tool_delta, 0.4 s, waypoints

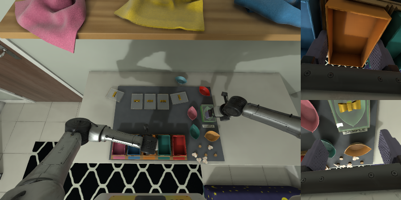R 394 691 171, 0 100 0, 100 0 0, 94. L -7 766 4, 0 100 0, 100 0 -1, 75. Base. Head 0 69. Camera 822, 0 93 36, 100 0 0

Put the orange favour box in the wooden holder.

L500500500500500500515 B500500500 E500500
